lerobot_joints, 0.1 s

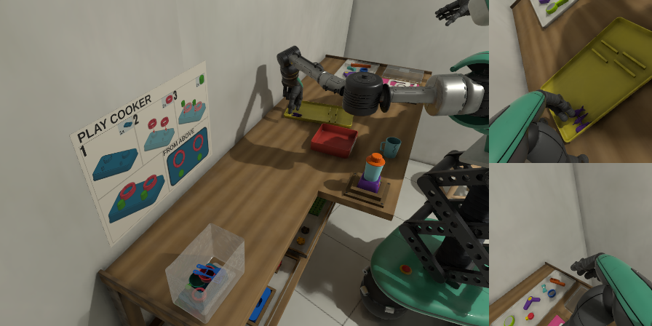R joints 7 59 54 143 67 -90 85, 430 -343 306, 60 48 -64, 69 -72 10, 96, tips 15 -12 123, 21 106 124, 4 106 125, -13 107 122, -28 104 102. L joints 98 49 -84 65 104 -77 -51, 619 306 48, -11 22 -97, -41 88 25, 60, tips 15 -10 124, 23 -84 125, 6 -84 125, -10 -40 66, -21 -39 60. Torso joints 166. Base. Camera -141 1201 650, 61 -52 -60, -65 -76 0
{"right_j1.pos": 7.5, "right_j2.pos": 58.9, "right_j3.pos": 54.2, "right_j4.pos": 142.7, "right_j5.pos": 67.4, "right_j6.pos": -89.7, "right_j7.pos": 85.4, "right_grip.pos": 100, "right_thumb_x.pos": 15.0, "right_thumb_y.pos": -12.0, "right_thumb_z.pos": 123.1, "right_index_x.pos": 21.1, "right_index_y.pos": 105.7, "right_index_z.pos": 124.2, "right_middle_x.pos": 4.0, "right_middle_y.pos": 106.3, "right_middle_z.pos": 125.3, "right_ring_x.pos": -12.5, "right_ring_y.pos": 106.7, "right_ring_z.pos": 121.6, "right_little_x.pos": -28.1, "right_little_y.pos": 104.4, "right_little_z.pos": 102.2, "left_j1.pos": 98.1, "left_j2.pos": 48.8, "left_j3.pos": -83.8, "left_j4.pos": 64.7, "left_j5.pos": 103.6, "left_j6.pos": -76.7, "left_j7.pos": -51.1, "left_grip.pos": 62, "left_thumb_x.pos": 15.3, "left_thumb_y.pos": -9.6, "left_thumb_z.pos": 124.4, "left_index_x.pos": 23.2, "left_index_y.pos": -84.3, "left_index_z.pos": 125.4, "left_middle_x.pos": 6.3, "left_middle_y.pos": -84.1, "left_middle_z.pos": 125.2, "left_ring_x.pos": -9.6, "left_ring_y.pos": -40.4, "left_ring_z.pos": 66.4, "left_little_x.pos": -21.4, "left_little_y.pos": -39.2, "left_little_z.pos": 60.0, "t1.pos": 166.2, "forward.pos": 0.0, "left.pos": 0.0, "turn_left.pos": 0.0}

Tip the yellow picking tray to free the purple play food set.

{"right_j1.pos": 7.5, "right_j2.pos": 58.9, "right_j3.pos": 54.2, "right_j4.pos": 142.7, "right_j5.pos": 67.3, "right_j6.pos": -89.7, "right_j7.pos": 85.3, "right_grip.pos": 100, "right_thumb_x.pos": 14.9, "right_thumb_y.pos": -12.0, "right_thumb_z.pos": 123.1, "right_index_x.pos": 21.1, "right_index_y.pos": 105.6, "right_index_z.pos": 124.2, "right_middle_x.pos": 3.9, "right_middle_y.pos": 106.3, "right_middle_z.pos": 125.3, "right_ring_x.pos": -12.6, "right_ring_y.pos": 106.7, "right_ring_z.pos": 121.6, "right_little_x.pos": -28.1, "right_little_y.pos": 104.3, "right_little_z.pos": 102.2, "left_j1.pos": 94.3, "left_j2.pos": 52.2, "left_j3.pos": -80.0, "left_j4.pos": 67.1, "left_j5.pos": 108.1, "left_j6.pos": -71.0, "left_j7.pos": -53.0, "left_grip.pos": 62, "left_thumb_x.pos": 15.3, "left_thumb_y.pos": -9.4, "left_thumb_z.pos": 124.4, "left_index_x.pos": 23.6, "left_index_y.pos": -84.0, "left_index_z.pos": 125.6, "left_middle_x.pos": 6.2, "left_middle_y.pos": -84.3, "left_middle_z.pos": 125.6, "left_ring_x.pos": -9.7, "left_ring_y.pos": -40.5, "left_ring_z.pos": 66.4, "left_little_x.pos": -21.0, "left_little_y.pos": -39.4, "left_little_z.pos": 59.1, "t1.pos": 166.1, "forward.pos": 0.0, "left.pos": 0.0, "turn_left.pos": 0.0}
